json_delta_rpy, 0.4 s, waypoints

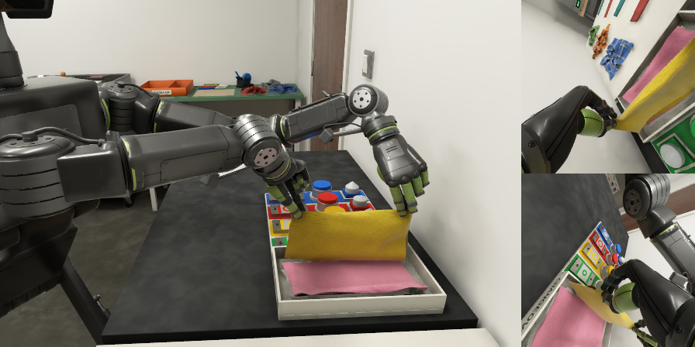R 501 266 139, 38 25 -89, -54 84 0, 0, tips 15 41 122, 23 55 124, 6 55 124, -10 43 56, -22 42 51. L 681 373 151, 34 22 -92, -53 85 1, 0, tips 16 -38 125, 24 -51 126, 6 -50 125, -10 -43 56, -22 -42 51. Base. Camera 809 -310 494, -52 76 -38, 83 56 -2

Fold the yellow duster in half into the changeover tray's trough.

{"right": {"position": {"x": 9.5, "y": -13.5, "z": -6.6}, "rotation": {"roll": -0.1, "pitch": 0.1, "yaw": 2.5}, "thumb": {"thumb_x": 0.4, "thumb_y": 2.9, "thumb_z": -1.0}, "index": {"index_x": 0.4, "index_y": -0.9, "index_z": -0.8}, "middle": {"middle_x": -0.2, "middle_y": -1.2, "middle_z": -0.9}, "ring": {"ring_x": -0.4, "ring_y": -0.5, "ring_z": -0.5}, "little": {"little_x": 0.4, "little_y": 0.0, "little_z": -0.1}}, "left": {"position": {"x": 1.6, "y": -1.5, "z": -11.9}, "rotation": {"roll": 0.3, "pitch": 0.1, "yaw": 2.7}, "thumb": {"thumb_x": 0.9, "thumb_y": -13.6, "thumb_z": -4.7}, "index": {"index_x": -1.7, "index_y": 6.2, "index_z": -2.5}, "middle": {"middle_x": -0.3, "middle_y": 4.9, "middle_z": -2.3}, "ring": {"ring_x": -0.1, "ring_y": -0.2, "ring_z": -0.2}, "little": {"little_x": 0.5, "little_y": 0.1, "little_z": 0.2}}, "base": {"forward": 0.1, "left": 0.0, "turn_left": 0.0}}
